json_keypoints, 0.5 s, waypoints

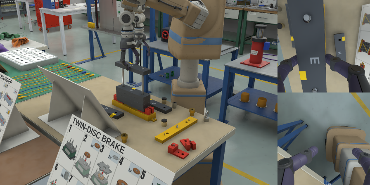R 303 -348 946, 0 0 -100, -100 0 0, 64, tips 0 -19 146, 0 62 147. L 318 220 1047, -1 0 -100, 66 75 -1, 43, tips 0 8 146, 0 -51 147. Base. Camera 181 1571 1510, 6 -91 -40, -100 -6 -1
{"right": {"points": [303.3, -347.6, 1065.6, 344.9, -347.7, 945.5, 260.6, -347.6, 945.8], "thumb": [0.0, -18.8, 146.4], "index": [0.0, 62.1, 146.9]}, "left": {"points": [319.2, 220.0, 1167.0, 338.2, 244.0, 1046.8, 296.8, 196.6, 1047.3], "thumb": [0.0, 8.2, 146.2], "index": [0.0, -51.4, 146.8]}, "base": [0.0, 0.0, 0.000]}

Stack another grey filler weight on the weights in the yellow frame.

{"right": {"points": [303.4, -347.4, 1065.8, 345.0, -347.5, 945.6, 260.7, -347.4, 946.0], "thumb": [0.0, -19.0, 145.6], "index": [0.0, 62.0, 146.9]}, "left": {"points": [320.0, 221.7, 1083.9, 333.2, 239.0, 963.4, 301.6, 202.9, 964.4], "thumb": [0.0, -21.8, 127.2], "index": [0.0, -2.7, 135.8]}}
